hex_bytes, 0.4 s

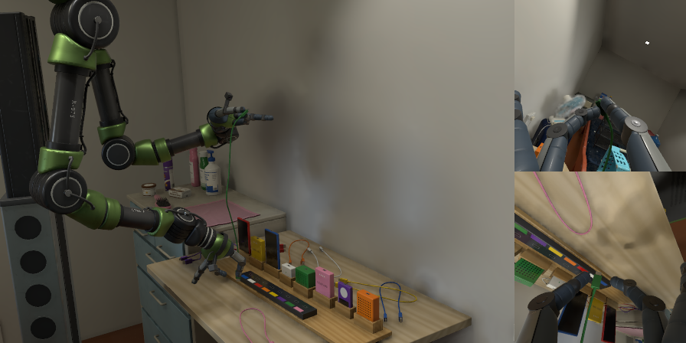R -111 642 1485, 24 88 41, -97 21 13, 68, tips 0 -23 146, 12 103 128, -12 21 147. L -51 187 1569, 55 -25 -80, -81 -37 -45, 46, tips 0 9 152, 12 -103 129, -12 -6 145. Base. Camera 748, -1 23 97, 100 5 0

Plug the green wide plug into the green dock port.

83874C7DCAE37D559E7608008008008008008008008008008007FB800800800800BF8800800800800800800800800800800800800
